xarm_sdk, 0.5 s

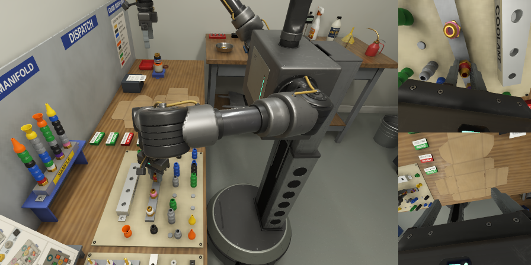R 557 -288 395, 0 0 -100, 0 -100 0, 110. L 512 187 30, 0 0 -100, 86 -52 0, 24. Base. Camera 379 734 726, -4 -76 -65, -100 4 2
right.set_servo_cartesian([556.5, -287.8, 394.7, 180.0, 0.1, 0.0])
right.set_gripper_position(850)
left.set_servo_cartesian([511.6, 187.4, 30.4, -179.9, -0.1, 58.8])
left.set_gripper_position(183)
base.move(0.0, 0.0, 0.0)

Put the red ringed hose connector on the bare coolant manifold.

right.set_servo_cartesian([556.2, -288.0, 394.9, 180.0, 0.1, 0.0])
left.set_servo_cartesian([551.5, 232.2, 65.9, -180.0, 0.0, 109.6])
left.set_gripper_position(122)
